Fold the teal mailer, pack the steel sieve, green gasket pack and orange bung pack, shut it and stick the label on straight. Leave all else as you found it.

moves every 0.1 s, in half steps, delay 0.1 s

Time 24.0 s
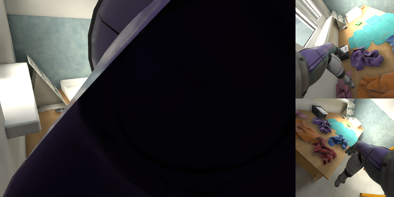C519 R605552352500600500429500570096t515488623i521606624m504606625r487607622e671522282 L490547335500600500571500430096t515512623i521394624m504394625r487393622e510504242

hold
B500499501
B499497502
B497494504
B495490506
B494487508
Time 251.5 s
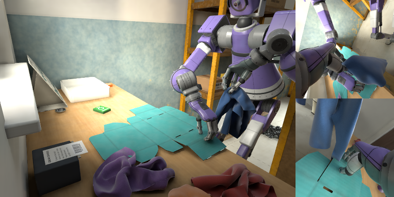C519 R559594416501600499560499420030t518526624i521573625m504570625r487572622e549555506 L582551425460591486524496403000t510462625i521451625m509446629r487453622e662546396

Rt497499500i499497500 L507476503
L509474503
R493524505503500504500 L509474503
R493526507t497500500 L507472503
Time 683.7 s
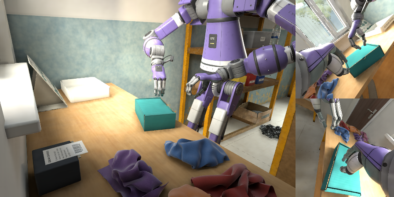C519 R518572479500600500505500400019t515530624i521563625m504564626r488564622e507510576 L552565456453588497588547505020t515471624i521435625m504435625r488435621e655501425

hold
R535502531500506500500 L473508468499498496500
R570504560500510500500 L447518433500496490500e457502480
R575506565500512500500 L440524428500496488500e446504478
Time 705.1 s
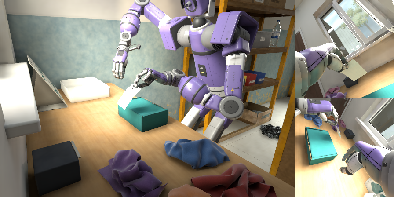C519 R466559504498600496487496401022t515528624i521565625m504565625r488566622e485459575 L491555454430553451543585531000t515457624i521447624m508448625r490457556e590575438

R519544440506468497500 L523500547
R515536455504476497500 L520500541
R508524474502486500500 L518500538
R502512490 L517500532e499506520
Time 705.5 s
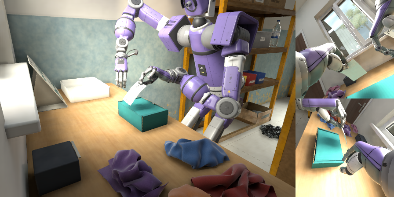C519 R470567492500600500507500400022t515528624i521565625m504566625r488566622e478464563 L495555464431553451543585531000t515457624i521447624m508448625r490457556e591578445

L514500528e498504516
R500500500498500500500 L512498523t498473487m497513493
L509500519
L506500513
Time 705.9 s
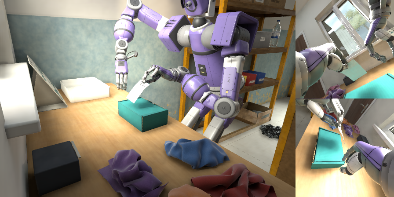C519 R470568492500600500509500400022t515528624i521565625m504566625r488566622e478465563 L498555469431553451543585531000t515457624i521448624m508448625r490457556e591578449

L503508510
L503528506
L502538502i500513494m497514492
L500524500
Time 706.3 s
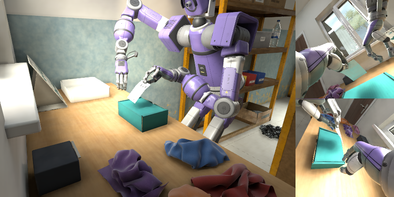C519 R470568492500600500509500400022t515528624i521565625m504566625r488566622e478465563 L499559471431553451543585531000t515457624i521447624m508448625r490457556e593579449

hold
L500500500i498511495
hold
hold
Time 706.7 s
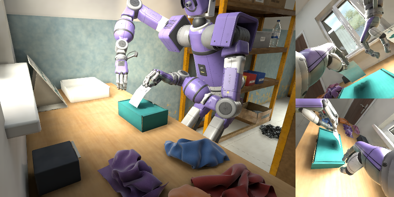C519 R470568492500600500509500400022t515528624i521565625m504566625r488566622e478465563 L499560471430553451543585531000t511457624i524448624m501448625r490457556e594579449

Re497508509
hold
Re496514517 Lt504473486
Re496514517
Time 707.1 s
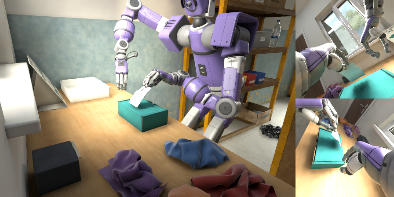C519 R470568492500600500509500400022t515528624i521565625m504566625r488566622e477467565 L499560471431553451543585531000t511457624i525448624m501448625r490457556e594579449

Re495520519
Re495518521
R500500500e495522521
Re495524523 Lt504473487i496512494
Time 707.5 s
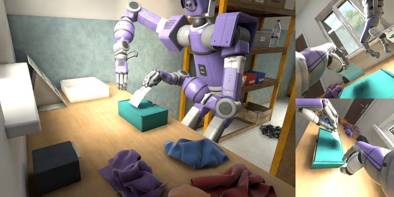C519 R470568492500600500509500400022t515528624i521565625m504566625r488566622e476471570 L499560471430553451543585531000t511457623i525448624m501448625r490457556e594579449

Re496528525
Re494538529
Re495544535 Lt504474488
R500500500e495552535 Lt503481492i496509496m504511494
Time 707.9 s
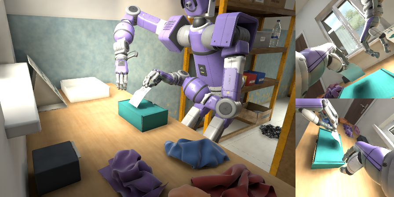C519 R470568492500600500509500400022t515528624i521565625m504566625r488566622e475478576 L499560471431553451543585531000t511457624i525448624m501448625r490457556e594579449

Re498556537 Lt504481492
Re499562535 Lm503511494e495498497
Re498566529 Li498510496m500510495
Re502558526 Le498496498
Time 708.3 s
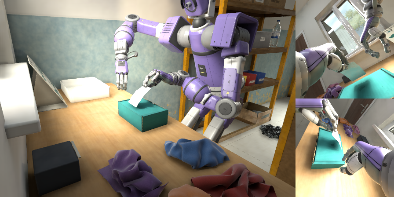C519 R470568492499600500509500400022t515528624i521565625m504566625r488566622e474491583 L499560471431553451543585531000t514458624i523448624m507448625r490457556e593578449

Re503556520 Lt501479491m498509495e500504500
Re505556517 Lt501478491i498511495m498510495
Re506556515 Lt502478490m498510494
Re506552511 Lt502477490i497511495m499511494
